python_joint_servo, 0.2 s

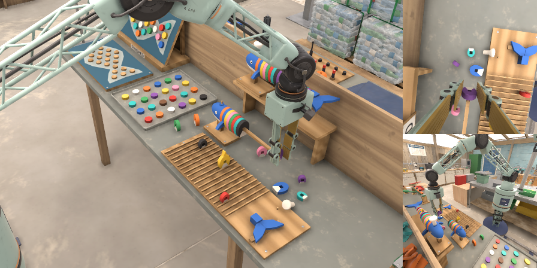R joints 48 57 71 0 52 72, 683 -718 107, 0 0 -100, -87 49 0, 38. Torso joints 188. Base. Camera -346 -917 1027, 70 33 -63, 43 -90 0
arm.servo_j([0.832, 1.000, 1.234, -0.004, 0.904, 1.253])
arm.gripper.move(0.038)
torso.move(0.188)
base.move(0.000, 0.000, 0.000)

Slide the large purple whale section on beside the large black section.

arm.servo_j([0.821, 0.998, 1.240, -0.015, 0.903, 1.271])
arm.gripper.move(0.029)
